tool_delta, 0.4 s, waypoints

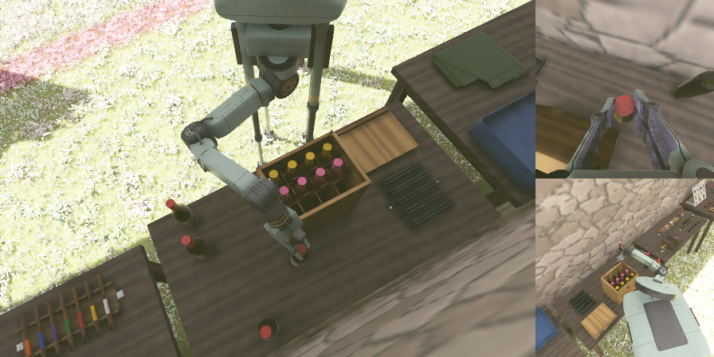R 41 888 148, 40 83 -39, -70 0 -71, 29. Base. Camera 1860, -6 92 39, 100 6 0

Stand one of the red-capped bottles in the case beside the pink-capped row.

R584490393499500501471 B500500500
